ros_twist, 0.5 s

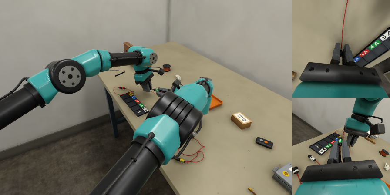R 803 -39 95, -1 100 -2, 86 2 50, 9. L 866 73 47, 9 -20 -98, -100 -1 -8, 11. Camera 165 -393 600, 67 46 -59, 54 -84 -4

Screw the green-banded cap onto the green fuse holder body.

right_twist: {linear: {x: 0.000, y: 0.000, z: 0.000}, angular: {x: 0.00, y: 0.00, z: 0.00}}
right_gripper: {position: 0.000}
left_twist: {linear: {x: -0.031, y: -0.008, z: 0.048}, angular: {x: 0.29, y: -0.11, z: -1.30}}
left_gripper: {position: 0.000}
